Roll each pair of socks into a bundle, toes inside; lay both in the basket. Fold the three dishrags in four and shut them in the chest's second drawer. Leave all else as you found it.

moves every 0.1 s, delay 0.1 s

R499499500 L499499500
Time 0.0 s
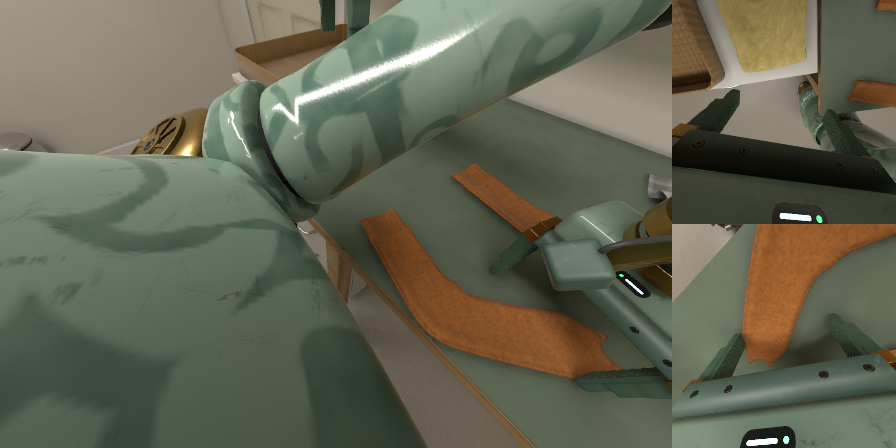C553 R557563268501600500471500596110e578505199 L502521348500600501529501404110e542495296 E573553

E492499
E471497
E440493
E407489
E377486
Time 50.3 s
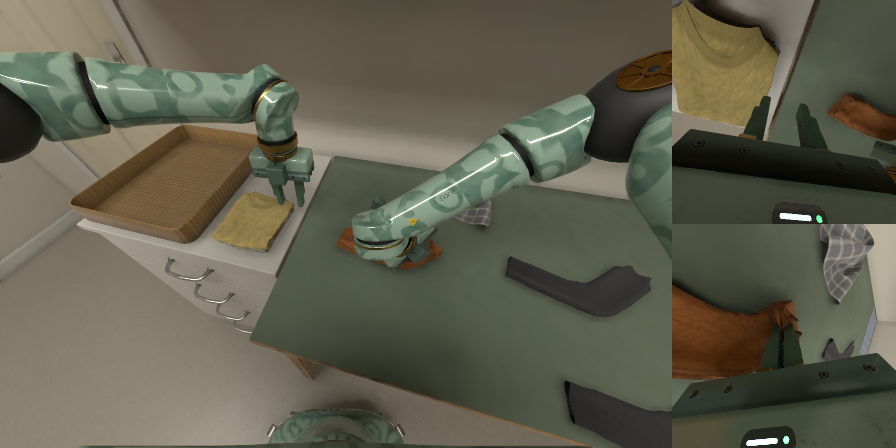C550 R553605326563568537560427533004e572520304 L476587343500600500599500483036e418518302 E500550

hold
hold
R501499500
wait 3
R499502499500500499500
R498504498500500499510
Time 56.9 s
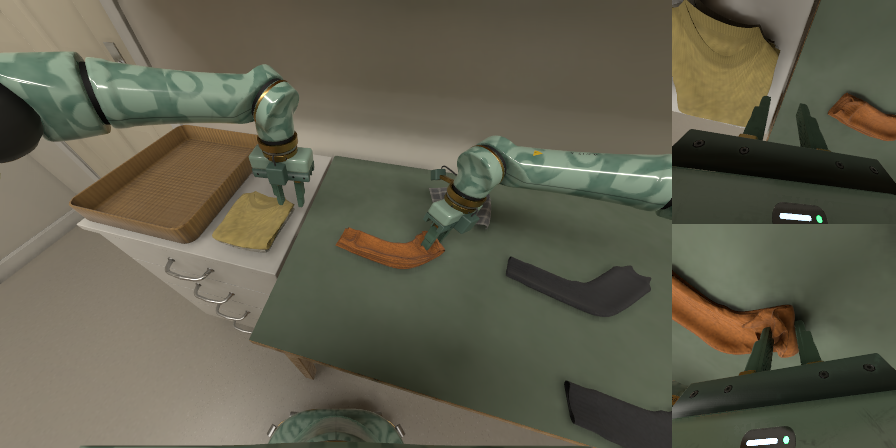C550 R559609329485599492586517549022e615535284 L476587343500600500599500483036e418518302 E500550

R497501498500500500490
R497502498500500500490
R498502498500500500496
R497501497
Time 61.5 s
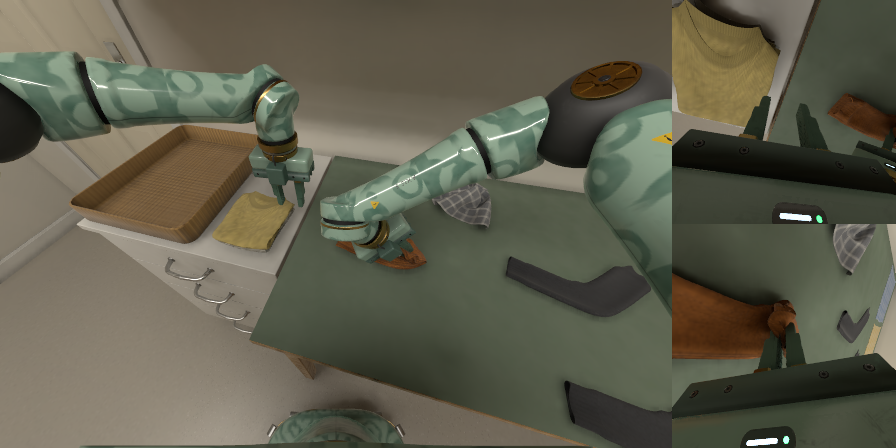C550 R541604322567571519569430519007e562522306 L476587343500600500599500483036e418518302 E500550

hold
hold
hold
hold
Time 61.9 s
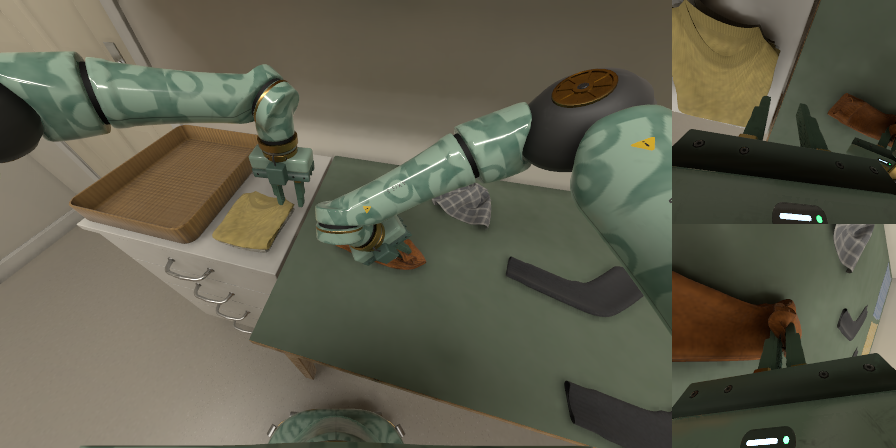C550 R541605322569570518567428518007e560523306 L476587343500600500599500483036e418518302 E500550

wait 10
R498501499501500500500
R497503499501500499497
R498501499
R501499500500500500505
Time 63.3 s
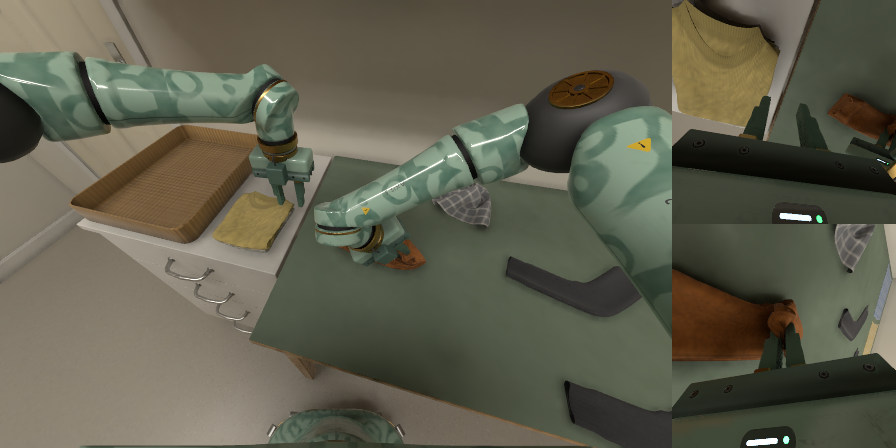C550 R540606322570569518567428518005e559524306 L476587343500600500599500483036e418518302 E500550

R502497500
R502497500500500500511
R502497500
R502497500500500500515
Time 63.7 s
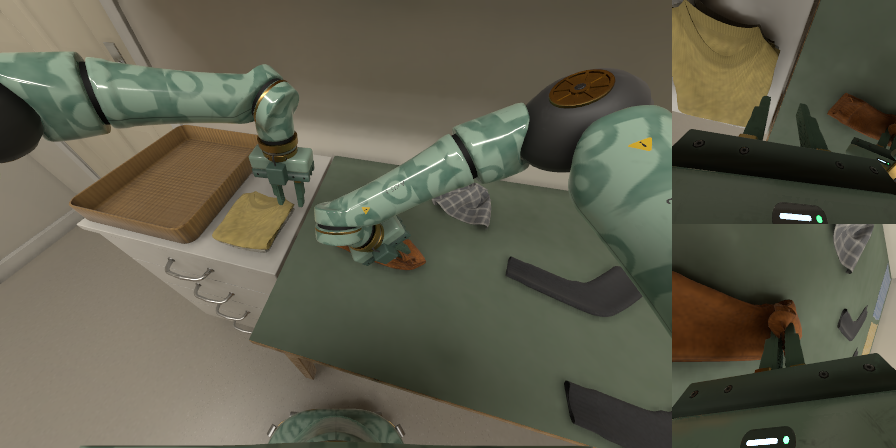C550 R541605322570569518567428518005e560523306 L476587343500600500599500483036e418518302 E500550

R502497500
R502498500500500500504
R502498500
R501498499
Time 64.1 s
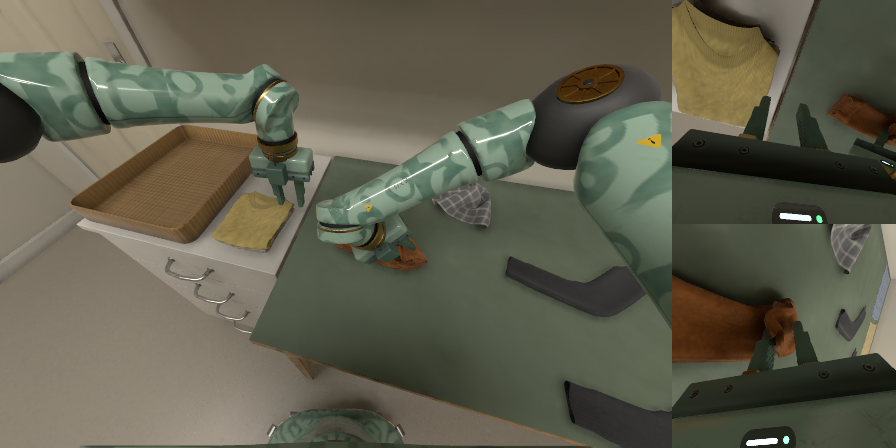C550 R541604322570569518567428518024e561523306 L476587343500600500599500483036e418518302 E500550

R498496498
R494494498
R491492497
R491492497501500500504
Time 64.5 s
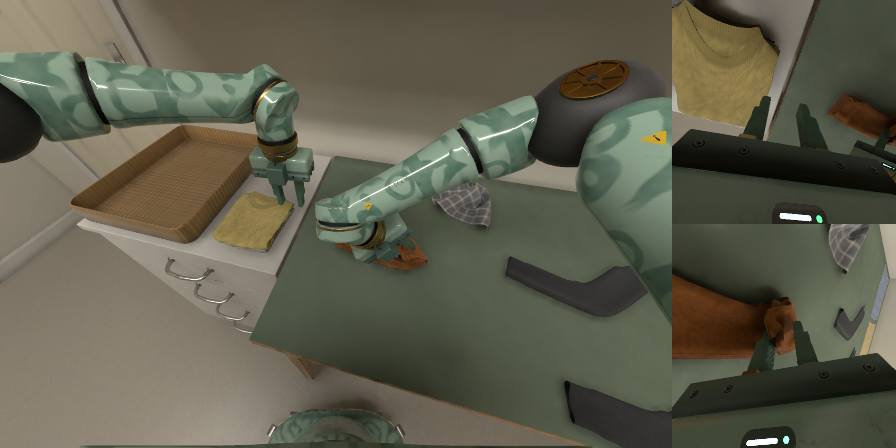C550 R541603322570569518567428518024e560522305 L476587343500600500599500483036e418518302 E500550

R492492497
R493493498500500501506
R496493499498500506500
R501494500497500512500
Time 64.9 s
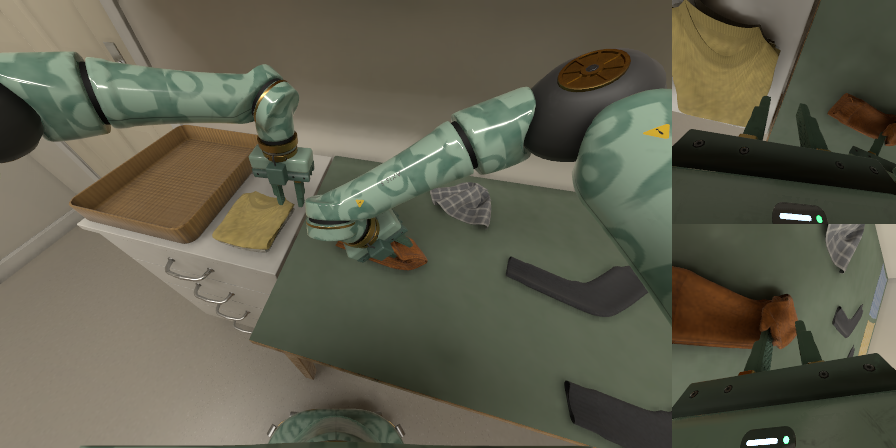C550 R537600321569570519567428517030e558520305 L476587343500600500599500483036e418518302 E500550

R505495501496500516500
R506495501496500516505
R505494501495500516500
R504494500495500516500
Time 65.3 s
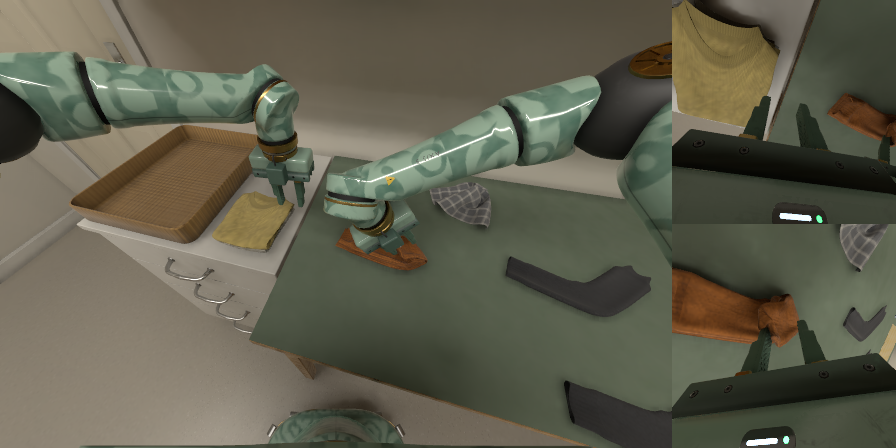C550 R538598321554583515580444521035e572519304 L476587343500600500599500483036e417518302 E500550

R505494500496500516500
R505494500496500515505
R504493501496500515500
R503494501496500515500
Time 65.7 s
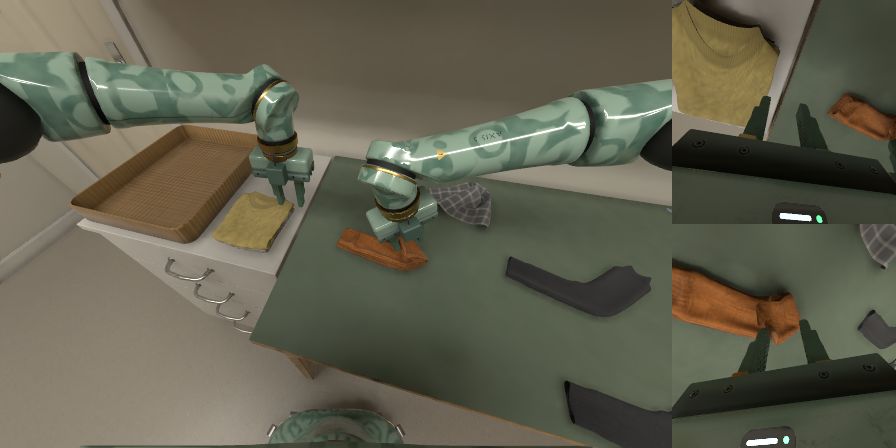C550 R540595321534594509591465524040e588521300 L476587343500600500599500483036e417518302 E500550

R502496500497500510500
hold
R500499500
hold
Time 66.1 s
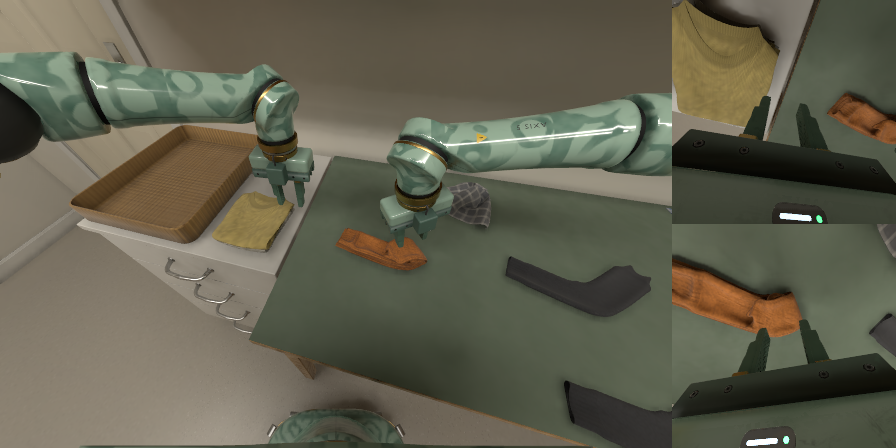C550 R541594322520598505595480525040e597523297 L476587343500600500599500483036e417518302 E500550

hold
hold
R502501500499499504500 L490496498500496500507
R505502501498497508500 L480494497500492500514
R507503500497496510500 L475492497500491500500
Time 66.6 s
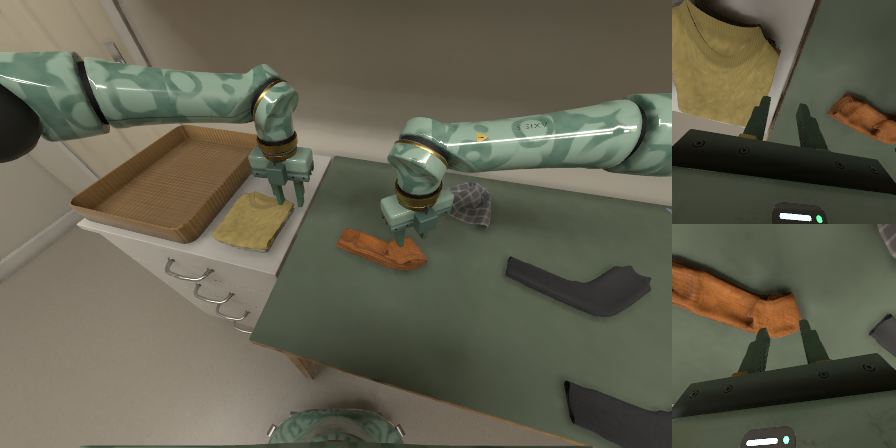C550 R541594322518598505595481526040e598523296 L474587343500600500599500485042e416518301 E500550

R507503500496496510503 L475492497500491500507
R507503501496496510500 L475492497500491500500
R506503502497496510500 L476492497500491500507
R506502501497497510500 L476492497500491500500
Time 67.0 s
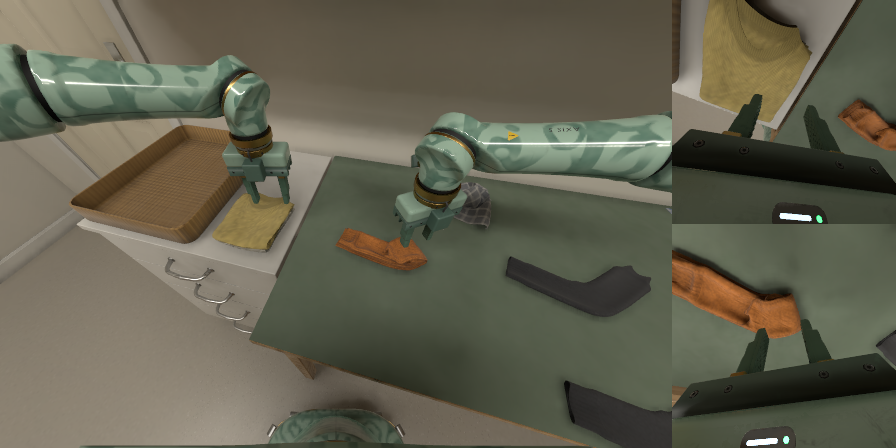C550 R544595322504600501595496532043e606527291 L464584342500600500600500498057e408516297 E500550

R507502501497497510500 L476492496500491500506
R507502501496496510500 L475493496500490500500
R506502501497496509500 L476493497500491500505
R503505500498498506500 L481495497500493500500
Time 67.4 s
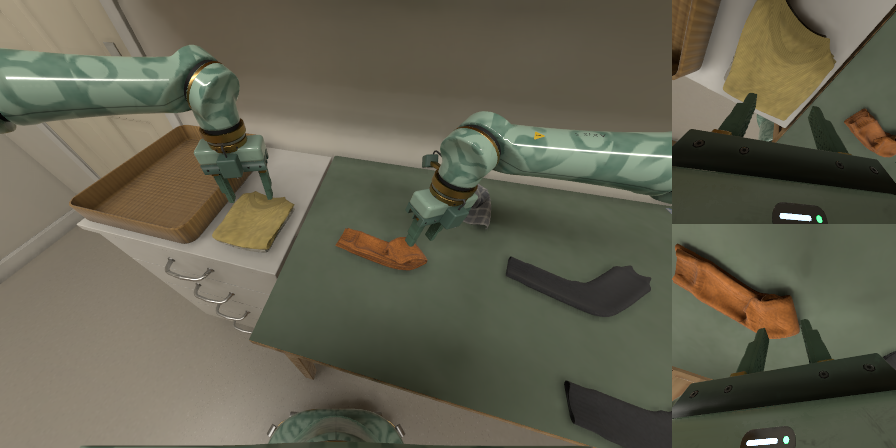C550 R547597323489599495592512537043e613531287 L454581341500600500599500512070e399515293 E500550

R500508499 L485496497500494501504
R498509498 L487497498499495501500
R498509499 L487497499499495500503
R498509499 L487497498500495500500
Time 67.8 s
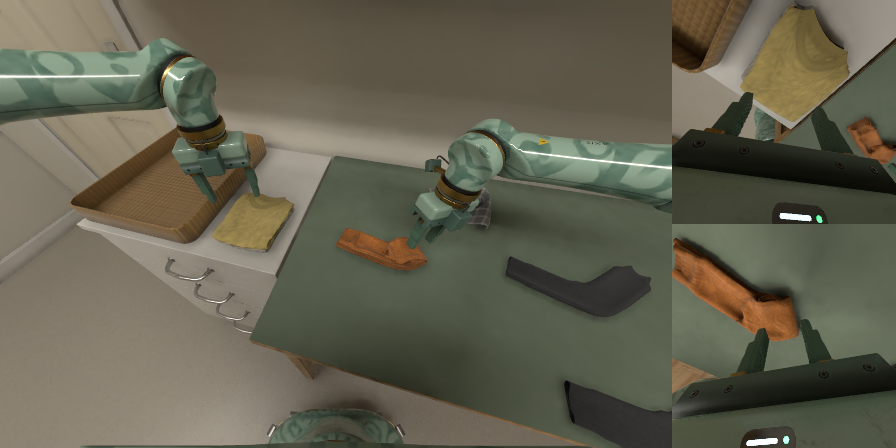C550 R548600323484598493591517538043e614534285 L446579340500600500598500521079e395514289 E500550

R498509499500500500497 L487497498500495500505
R498509499 L488497498500496500500
R499509499 L488497498500496500504
R499510498 L487497498500495501500
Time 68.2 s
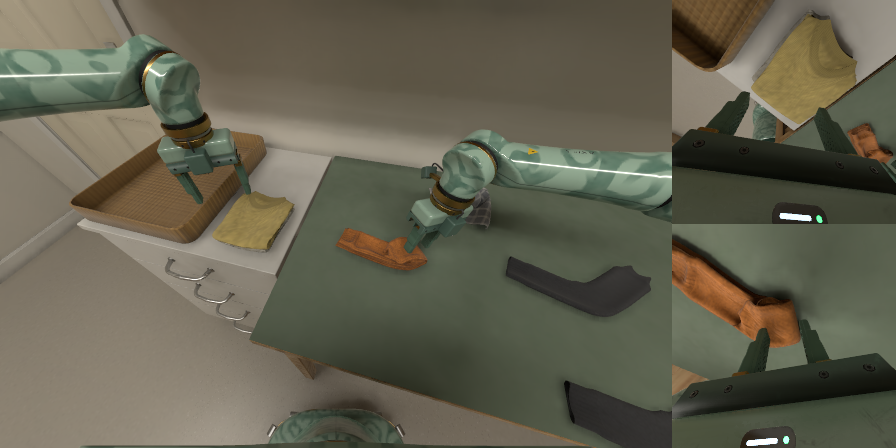C550 R547604323484598493591517538040e614536286 L441578340500600500596500528087e392514287 E500550

R499509498 L488497498500495501500
R499505499 L492498498500497500500
hold
hold
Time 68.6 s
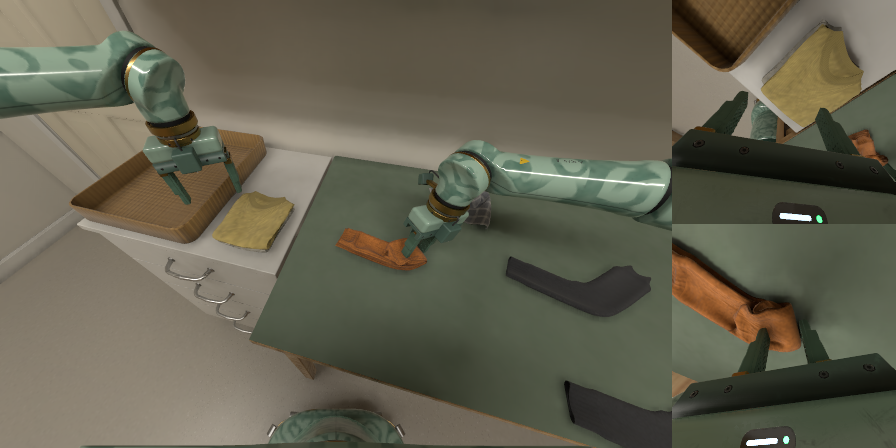C550 R547607322484599493591517538040e613538286 L437577339500600500594500534091e389514284 E500550

hold
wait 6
R500501500
R499502499
R499502499
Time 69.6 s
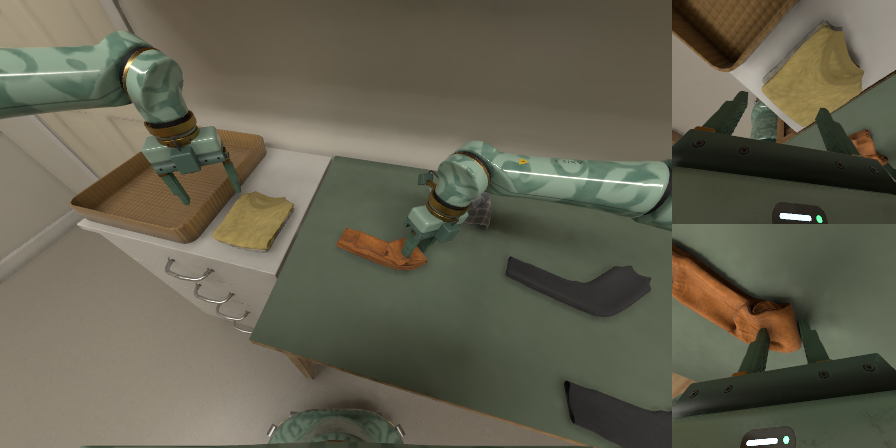C550 R546608322484599493591517538040e613538286 L436577339500600500594500534091e389514284 E500550

R499502499
hold
R500502500
R500502500
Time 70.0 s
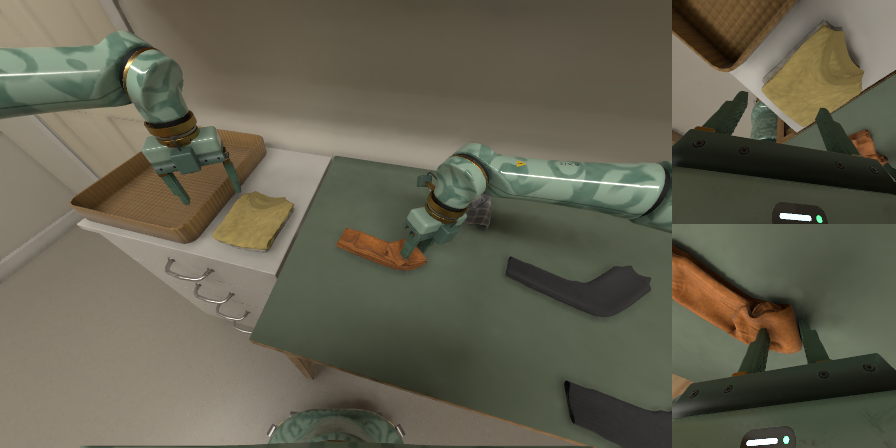C550 R546608322484599493591517538040e613539286 L436577339500600500594500534091e389514284 E500550

R499502499500500500492
R498501498
R497500498500500500485
R498501499
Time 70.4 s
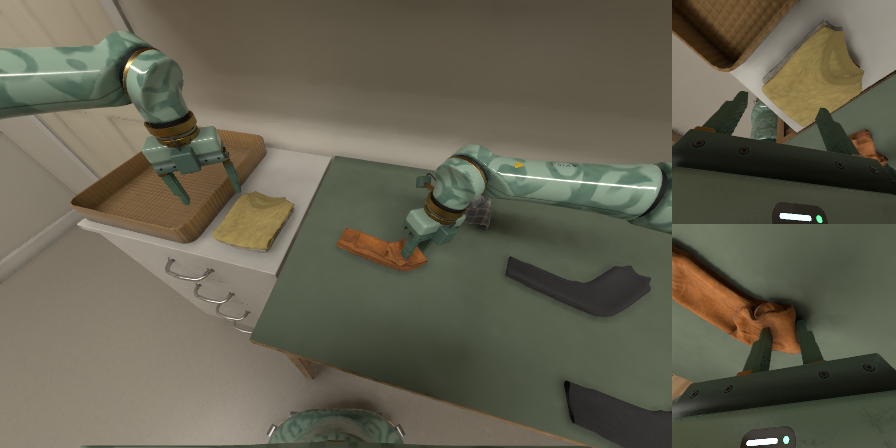C550 R546609322484598493591518538024e613539287 L436577339500600500594500534091e389514284 E500550

R498501499500500499490
R498501499501500499490
R498502499501500499493
R498502498500500500500
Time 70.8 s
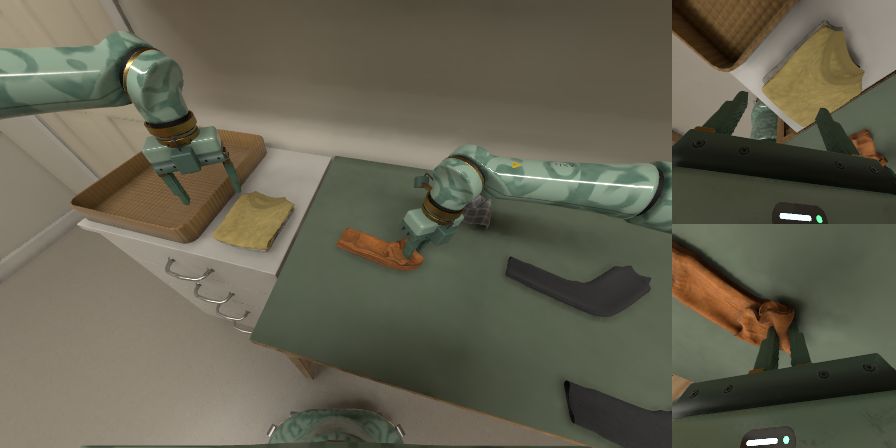C550 R544609322484599494591517538009e612539287 L436577339500600500594500534091e389514284 E500550

R498502498500500500495
R498501498500500500495
R498501498
hold
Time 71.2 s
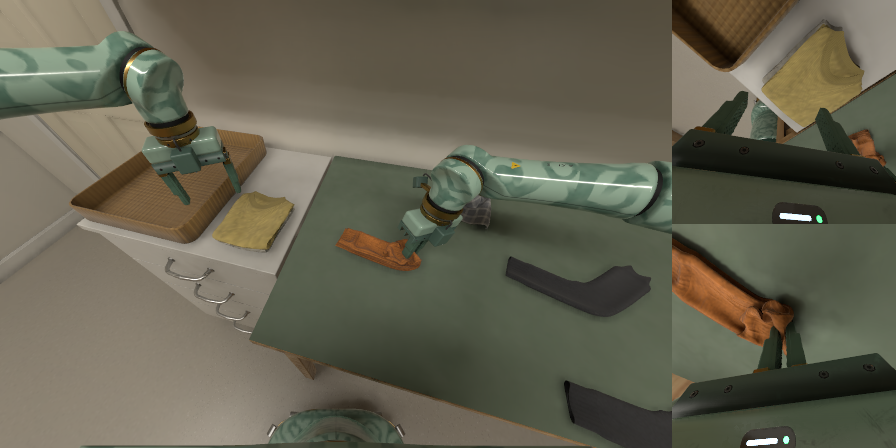C550 R544608321484599494591517538008e612539287 L436577339500600500594500534091e389514284 E500550

hold
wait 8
R499498499501502496500
R498494499502505491500
R497492499503506488500
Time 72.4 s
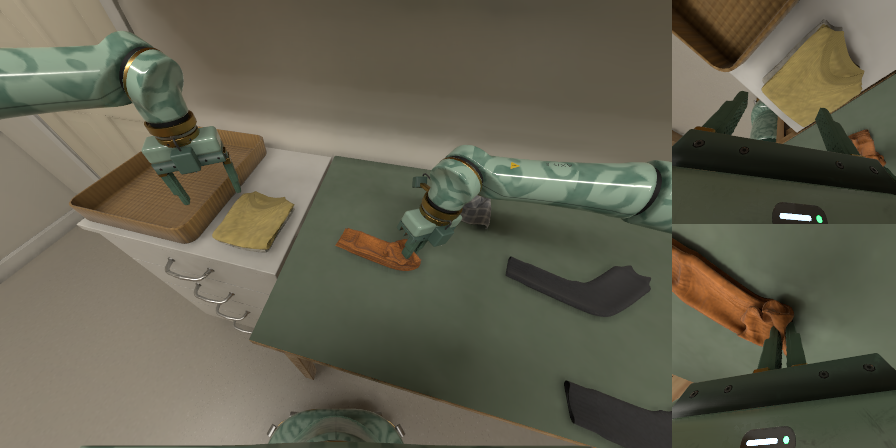C550 R543608321486599495592515537008e611538288 L436577339500600500594500534091e389514284 E500550

R497491500504506488500
R496491500504507489500
R494492500503508489500
R493492500502509489500
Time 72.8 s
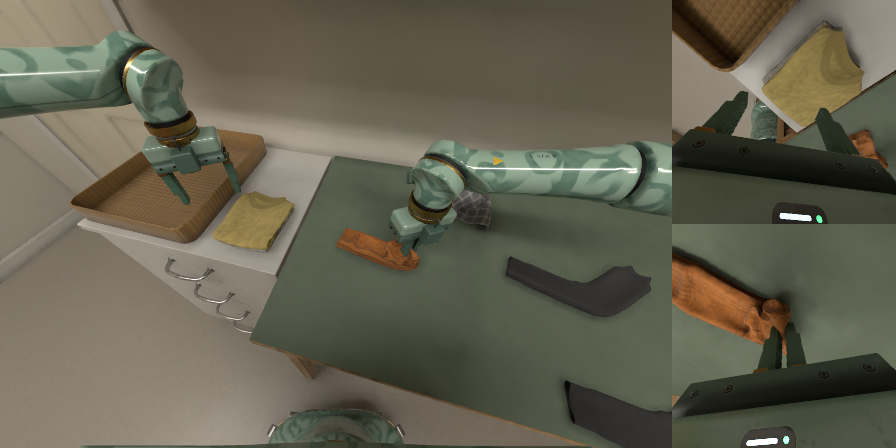C550 R542605321502600500596498529008e605534293 L436577339500600500594500534091e389514284 E500550

R493492500502509489500
R493492500503509488500
R493493500503509488500
R492494501502509489500
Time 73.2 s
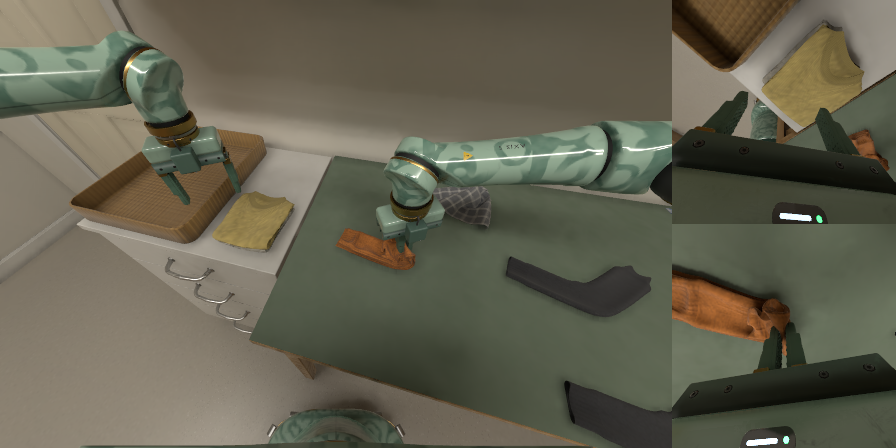C550 R539601322518598502597482516007e595529298 L436577339500600500594500534091e389514284 E500550

R491496501500510489500
R491497501500511488500
R490496501500511488500
R490496501500511489500
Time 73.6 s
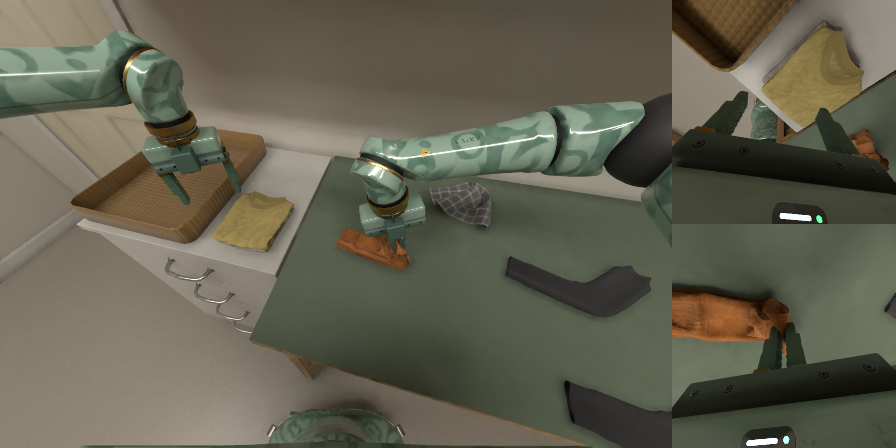C550 R535600322534594499594466502007e582526303 L436577339500600500594500534091e389514284 E500550

R490497501500511489500
R490499502500511490500
R491501503499510491500
R491503503498509491500
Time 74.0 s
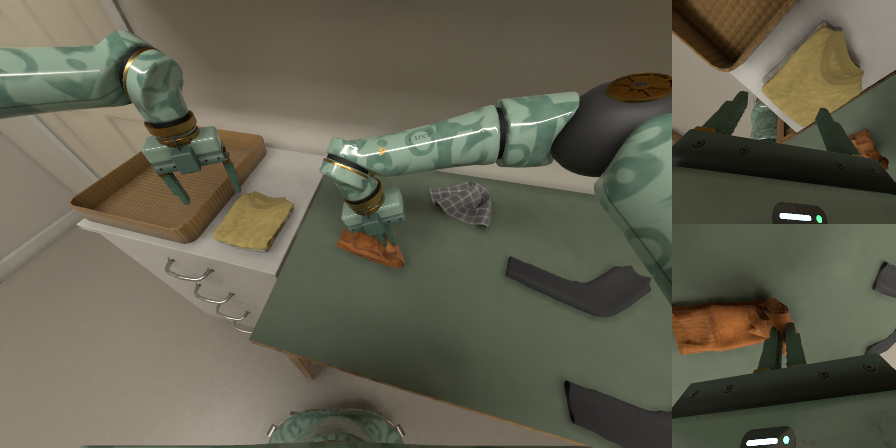C550 R531599323548587492586451487007e569525306 L436577339500600500594500534091e389514284 E500550

R491503503498509491500
R490503503498509492500
R491503503499509492500
R492506503499509492500
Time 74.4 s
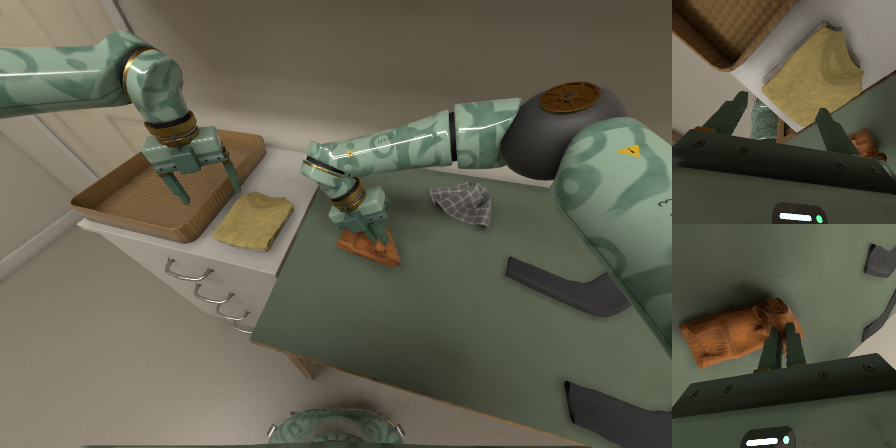C550 R527600325557580482577441478007e556527306 L436577339500600500594500534091e389514284 E500550

R492507504498508493500
R492509504498507494500
R492508503498506495500
R495505501499504497500
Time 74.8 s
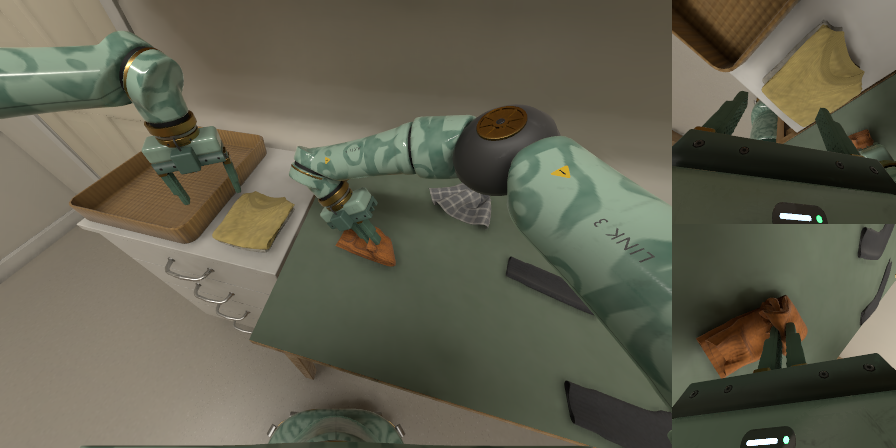C550 R524603327562574473568432471007e544532305 L436577339500600500594500534091e389514284 E500550

hold
R500500500
hold
hold
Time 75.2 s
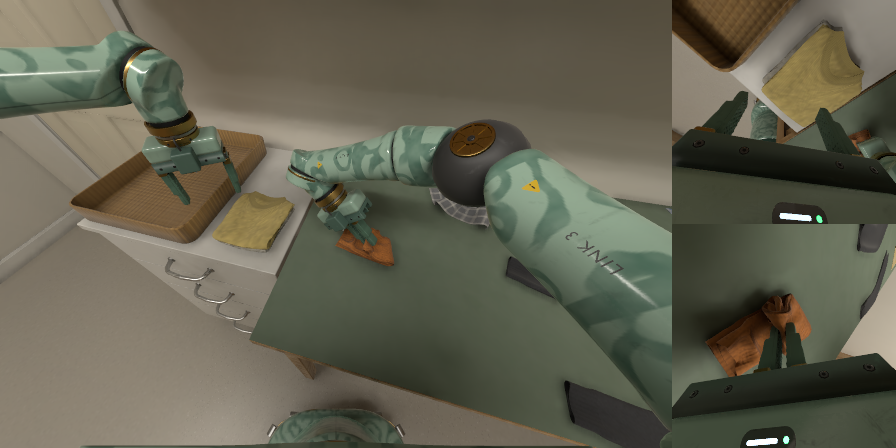C550 R522604327563572470565430470007e540534304 L436577339500600500594500534091e389514284 E500550

hold
R499501501
R499503501501500501507
hold
R501499499500500500510
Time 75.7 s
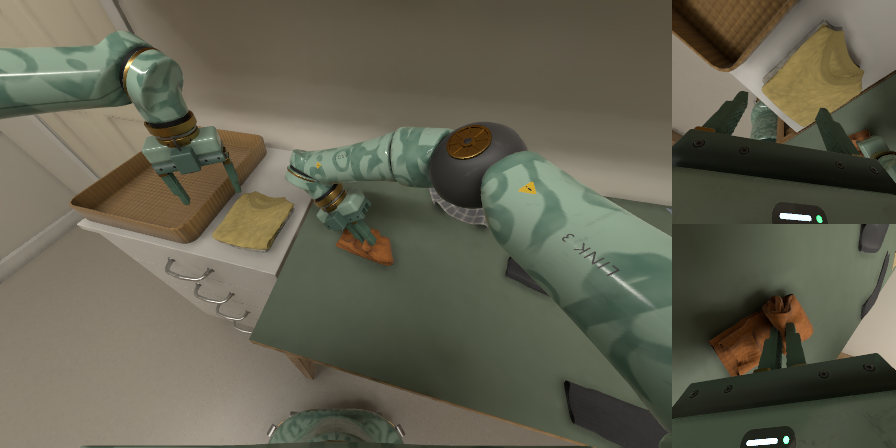C550 R522605327563572470565431470008e540535304 L436577339500600500594500534091e389514284 E500550

R502497499
R502497499500501500497
R502498499
R502498498500500500506
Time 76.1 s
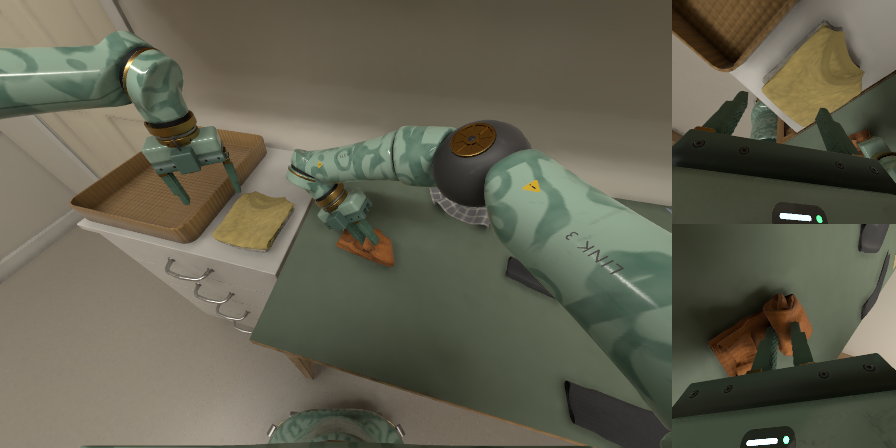C550 R523604327563572470565431469015e540534304 L436577339500600500594500534091e389514284 E500550

R502497498
R502497499500500500505
R503497499
R502497499
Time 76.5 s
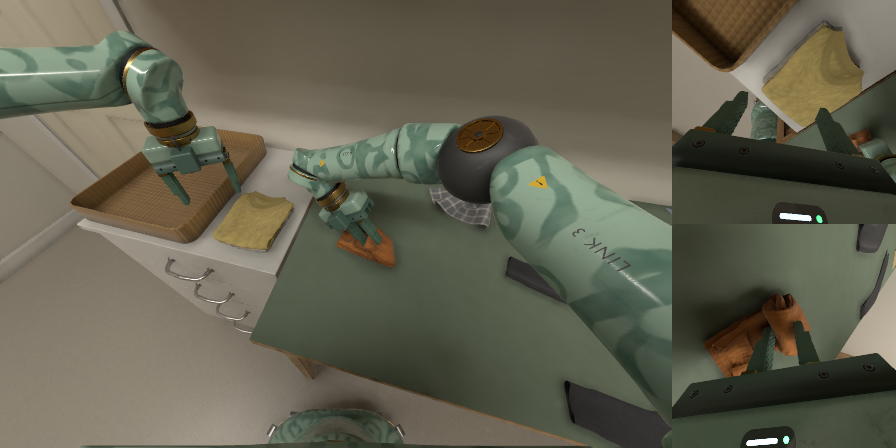C550 R523604327563572470565431469026e541533304 L436577339500600500594500534091e389514284 E500550

R498495500501500501500
R495493501
R493491502501500501500
R493491503501500501504
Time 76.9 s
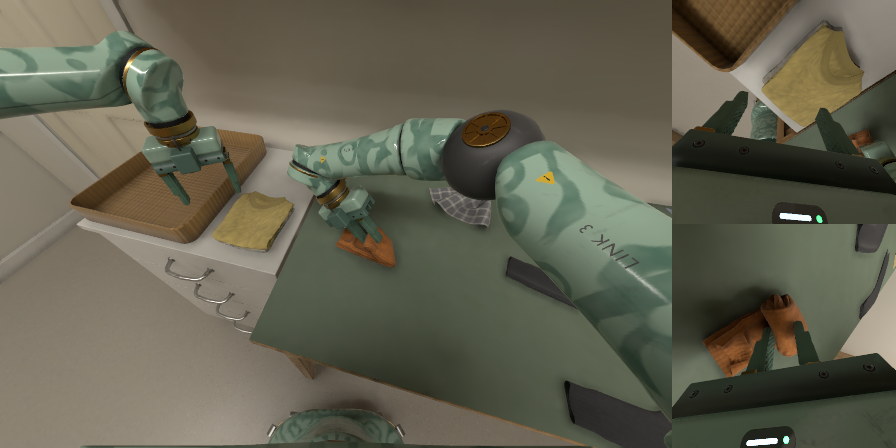C550 R523602327562573471566431469026e542532304 L436577339500600500594500534091e389514284 E500550

R493492503500500502500
R494492503501499503507
R498493501503498507500
R503494498504497511503
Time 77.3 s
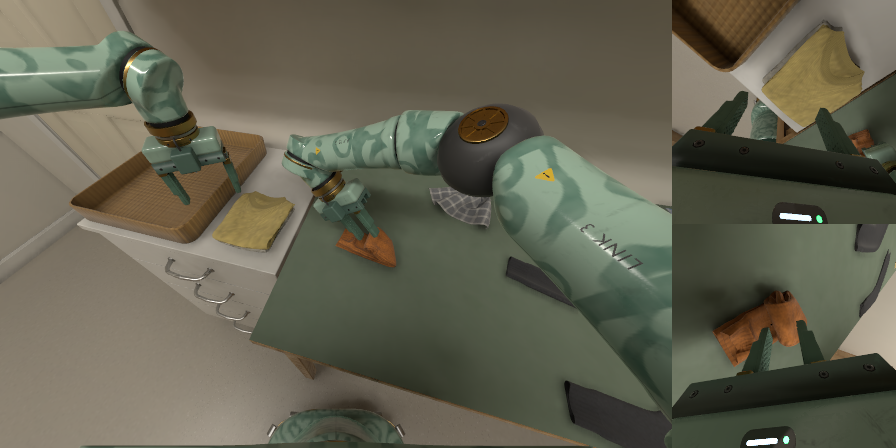C550 R520598328560575472568434468033e540530304 L436577339500600500594500534091e389514284 E500550

R506494497505496514500
R506494497505495515503
R505494497505495515500
R505494497505496514503
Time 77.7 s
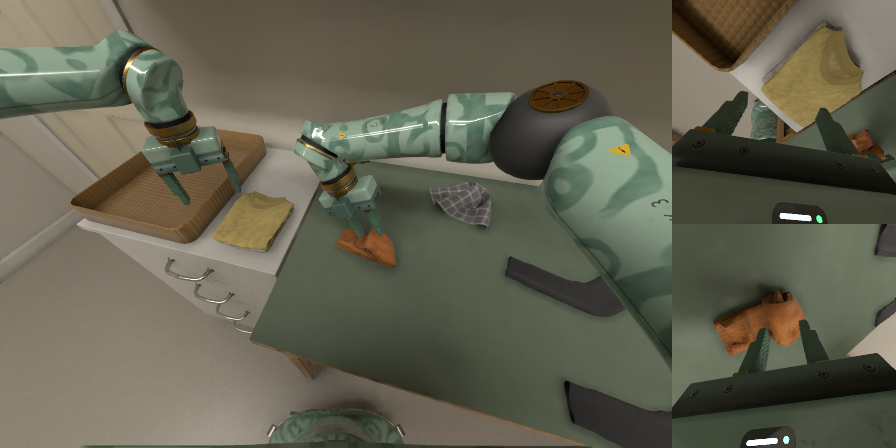C550 R522596328547586480580449469039e556526306 L436577339500600500594500534091e389514284 E500550

R505493497505496514500
R505493497505496514503
R505493497505495515500
R505493497505496513500
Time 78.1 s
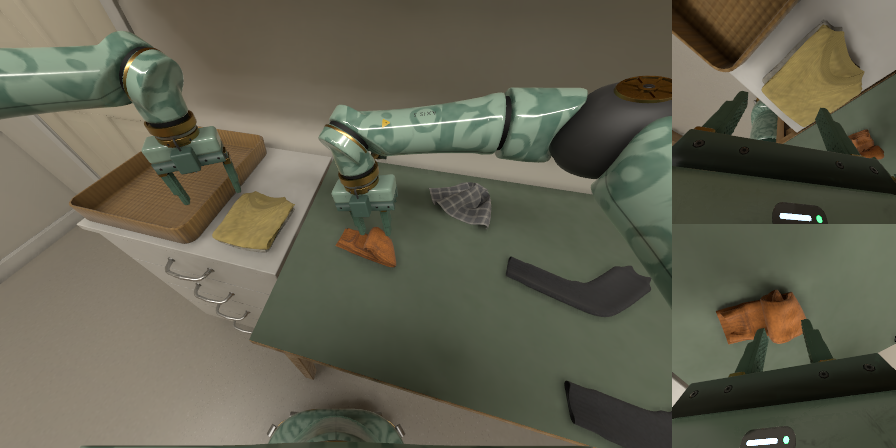C550 R523594327529595490591470471045e573526305 L436577339500600500594500534091e389514284 E500550

R503495498503498508500
R501498499501499503500
hold
hold
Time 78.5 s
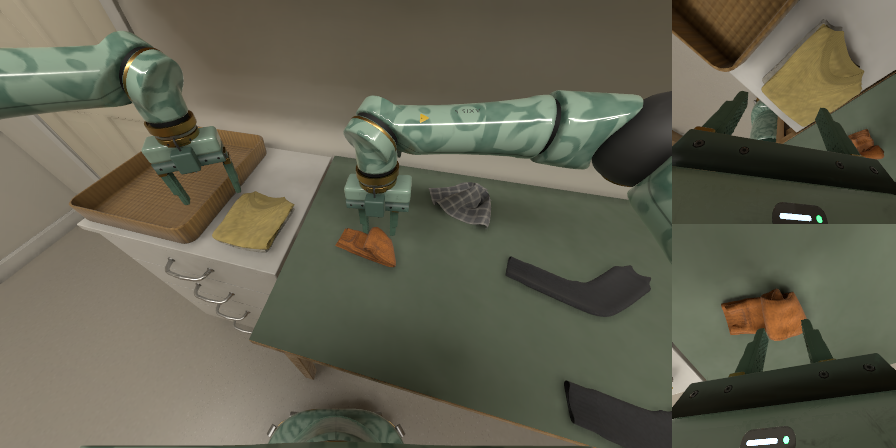C550 R525592326517599496595483474045e582527303 L436577339500600500594500534091e389514284 E500550

R505502497501497506500
R510504495502495513500
R514504494502494516500
R514503494503494516503
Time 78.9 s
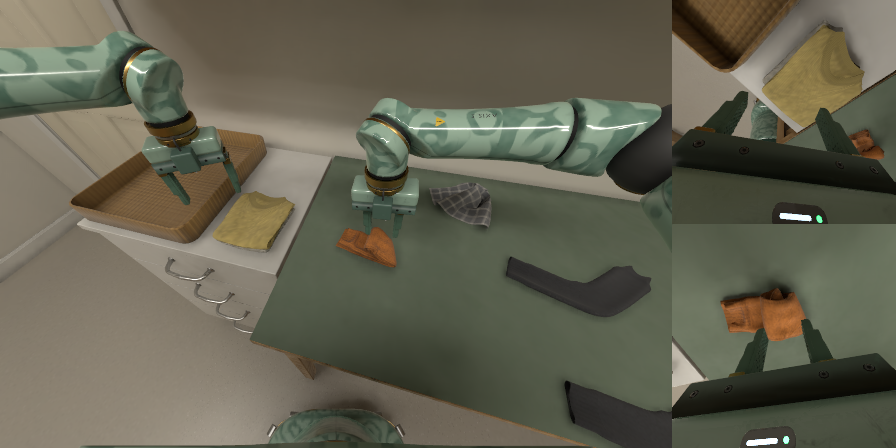C550 R527593325508600498597491477045e589529301 L436577339500600500594500534091e389514284 E500550

R513503494503494516500
R512504494503494515500
R507506496501496509500
R501509498
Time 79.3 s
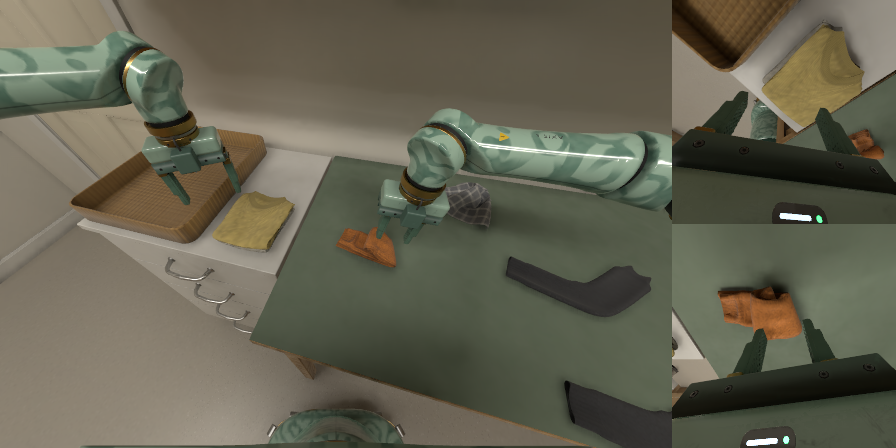C550 R532594323486599502598515486048e606536292 L436577339500600500594500534091e389514284 E500550

R497512500
R498512500500500500500
R499511500
R499511499500500500497
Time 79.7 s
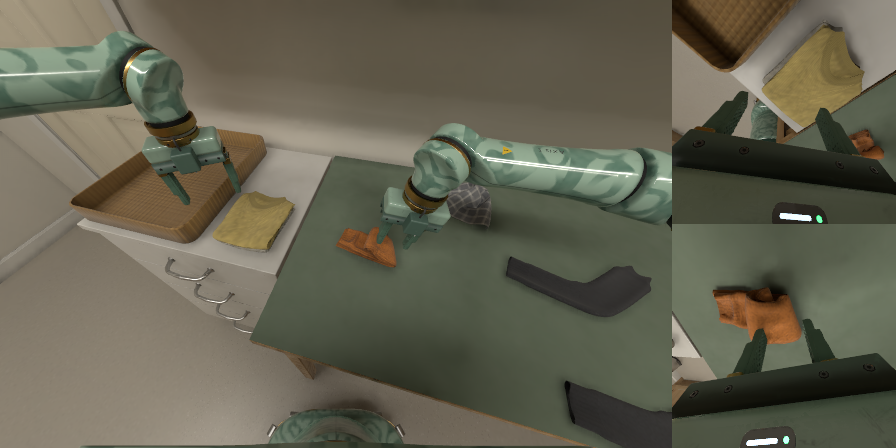C550 R532599323483599501598517487048e607539291 L436577339500600500594500534091e389514284 E500550

R497512499500500500497
R497511500
R498511500
R499510500
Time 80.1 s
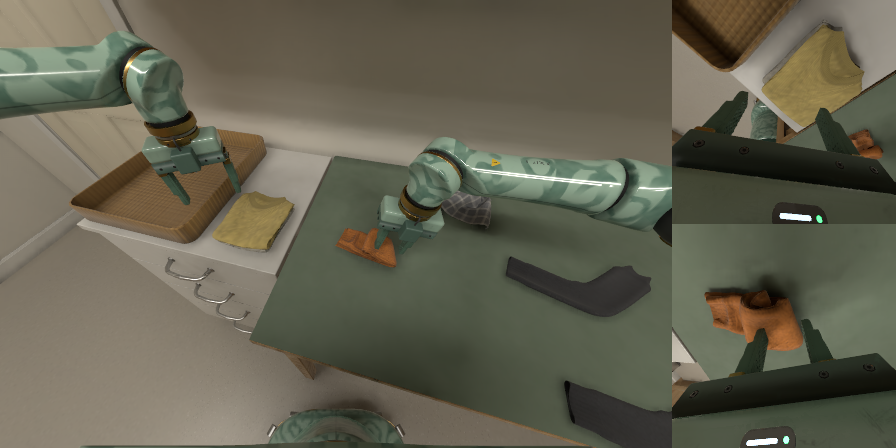C550 R531604323483599501598517488045e606542292 L436577339500600500594500534091e389514284 E500550

R499507500
hold
hold
hold
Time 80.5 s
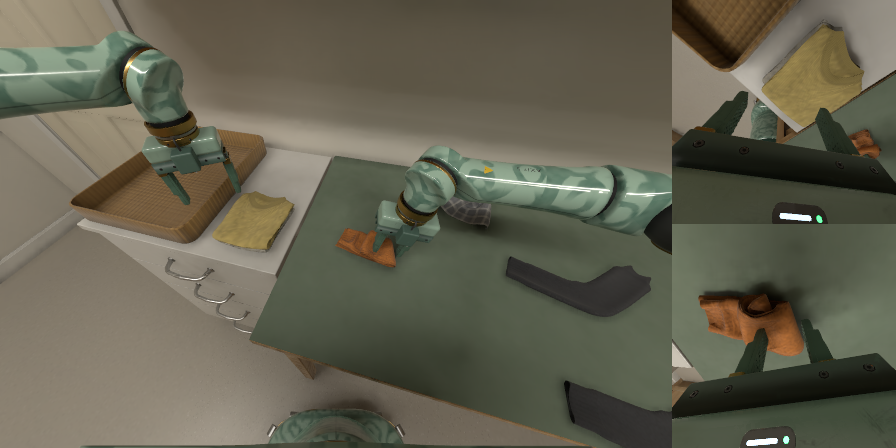C550 R531607323483598501598517488045e605544292 L436577339500600500594500534091e389514284 E500550

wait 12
R500501499
hold
R500501499
hold
R500502499
hold
R500501500500500500493
R499500500
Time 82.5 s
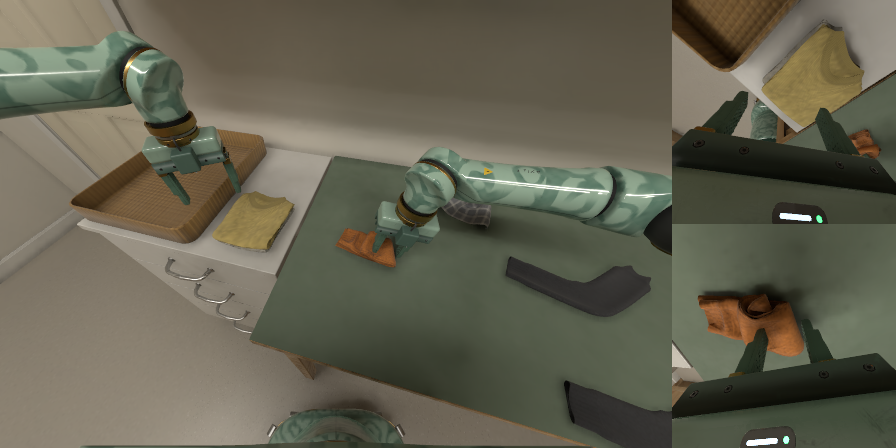C550 R531607323482598502598518487045e605544292 L436577339500600500594500534091e389514284 E500550

R498501499500500499492
R498501499
R498501500500500499490
R498501500500500500490
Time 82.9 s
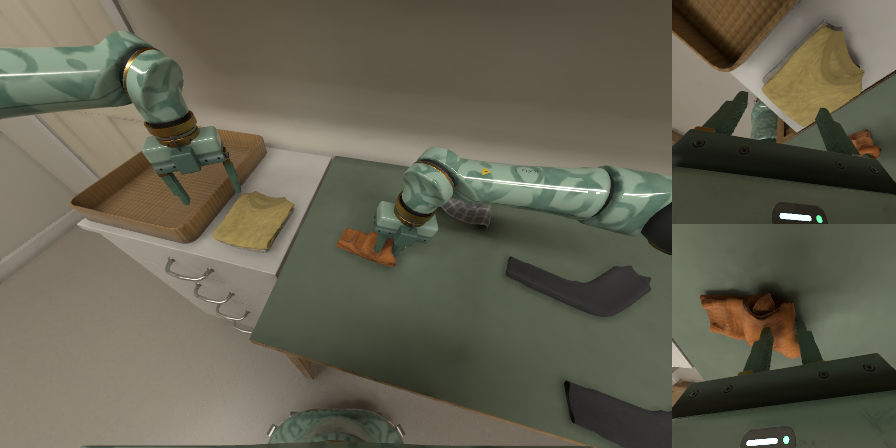C550 R530607323483598502598518488031e605544292 L436577339500600500594500534091e389514284 E500550

R498501500499500500492
R498501499
R497501500500500499494
R497501500
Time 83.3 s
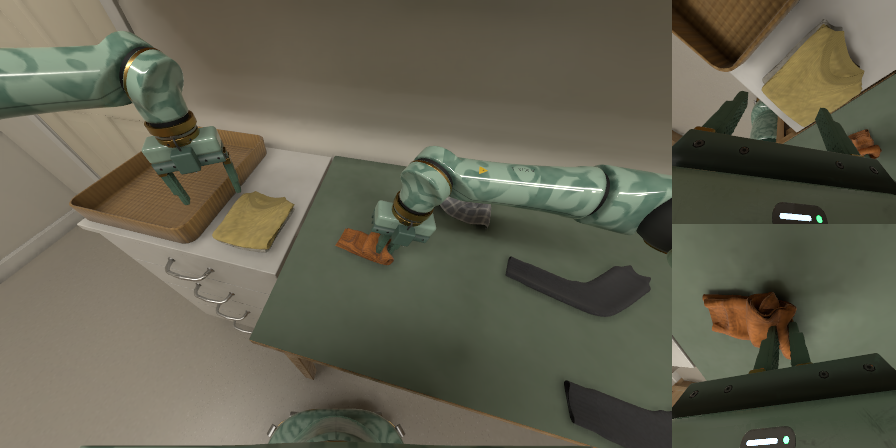C550 R529607323482598501598518487014e604544293 L436577339500600500594500534091e389514284 E500550

R498501500500500500500
R497501499
hold
hold
